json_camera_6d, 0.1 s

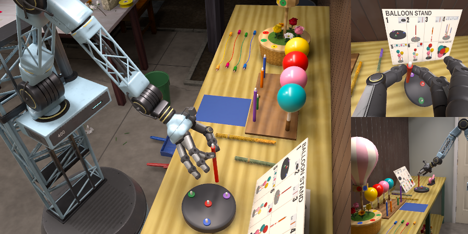R 121 113 1162, 78 62 3, -47 62 -63, 6, tips 0 -17 175, 30 94 176, 0 13 177, -30 94 176. Base. Camera 1890, -12 -75 -66
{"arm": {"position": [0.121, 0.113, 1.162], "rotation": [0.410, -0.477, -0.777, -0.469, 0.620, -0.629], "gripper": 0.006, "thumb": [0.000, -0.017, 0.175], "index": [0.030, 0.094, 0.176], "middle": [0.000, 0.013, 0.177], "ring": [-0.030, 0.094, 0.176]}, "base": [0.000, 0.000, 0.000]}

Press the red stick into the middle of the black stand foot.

{"arm": {"position": [0.106, 0.147, 1.125], "rotation": [0.423, -0.451, -0.786, -0.492, 0.614, -0.617], "gripper": 0.000, "thumb": [0.000, 0.010, 0.161], "index": [0.030, 0.094, 0.176], "middle": [0.000, -0.028, 0.152], "ring": [-0.030, 0.094, 0.176]}, "base": [0.000, 0.000, 0.000]}
